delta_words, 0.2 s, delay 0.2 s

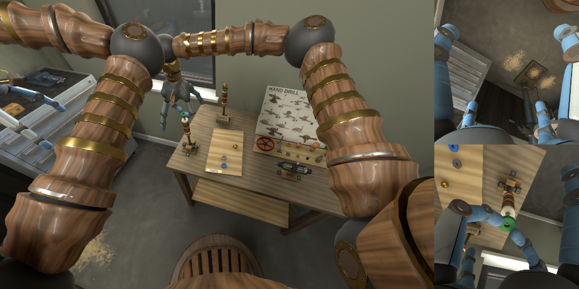R -157 487 568, 3 100 3, -72 1 69, 24, tips 0 -22 163, 119 0 176, 0 22 163, -116 0 177. L -576 334 318, -2 100 5, 88 4 -47, 195, tips 0 110 179, 110 0 179, 0 -110 179, -110 0 179. Camera 761, 0 79 62, 100 0 0

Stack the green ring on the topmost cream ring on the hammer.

R down 22 near 1 close 15t500506496i500500500m499490494r500500500 L right 0 tipaway 0
